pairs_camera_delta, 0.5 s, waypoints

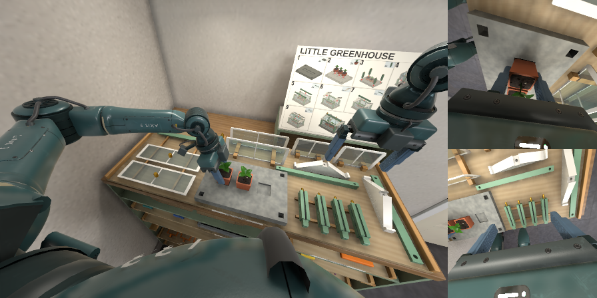R 319 27 376, 0 71 70, 96 19 -19, 110. L -2 85 525, 32 74 59, 28 -67 69, 47. Base. Camera 490, 0 -72 -70

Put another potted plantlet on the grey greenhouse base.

R: position x=-1 y=-1 z=+0 rotation rx=-0.4 ry=+0.1 rz=+0.0 | L: position x=+0 y=+6 z=+6 rotation rx=+0.0 ry=+0.3 rz=-0.4 grip=+17 | base forward=+0 left=+0 turn_left=+0.0
